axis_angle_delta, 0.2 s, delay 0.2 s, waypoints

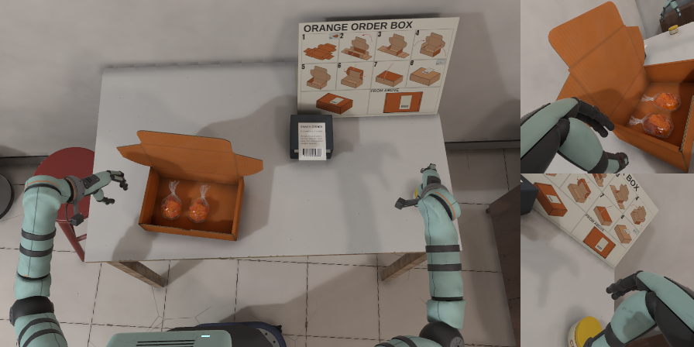R 518 -559 104, 6 -2 -100, 94 -34 6, 81, tips 13 -7 104, 18 86 105, 4 86 105. L 517 230 157, -10 -25 -96, -78 62 -8, 33, tips 13 -17 104, 18 -62 106, 4 -62 105. Base. Camera 130 -152 1326, 34 1 -94, -3 -100 -3

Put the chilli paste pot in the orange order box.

right position: 0.2 -2.7 -0.4; rotation: -0.13 -0.07 -0.99 3.5; gripper: 8.0; thumb: 0.0 0.0 0.0; index: 0.0 0.0 0.0; middle: 0.0 0.0 0.0
left position: 0.0 0.1 0.0; rotation: 0.09 0.33 -0.94 0.5; gripper: 3.3; thumb: 0.0 0.0 0.0; index: 0.0 0.0 0.0; middle: 0.0 0.0 0.1
base: 0.0 0.0 0.0
